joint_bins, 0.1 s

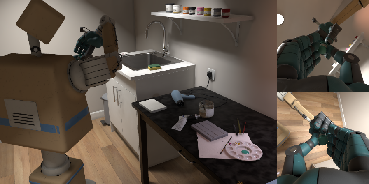R joints 82 0 53 59 -105 6, 613 167 1171, -12 68 -72, 76 53 37, 26, tips 0 -27 180, 43 25 184, 14 25 184, -14 25 184, -43 25 184. L joints 29 18 63 -16 81 89, 605 198 1135, 16 -55 82, 1 -83 -56, 16, tips 0 23 179, 43 -19 183, 14 -19 183, -14 -19 183, -43 -19 183. Torso joints 490. Camera -755 -709 1525, 87 33 -37, 33 -94 -5

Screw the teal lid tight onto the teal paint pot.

128 128 128 128 128 128 12 128 135 125 128 125 127 128 125 127 128 125 127 128 125 127 128 128 128 128 128 128 2 128 130 129 128 128 128 128 127 128 128 127 128 128 126 128 128
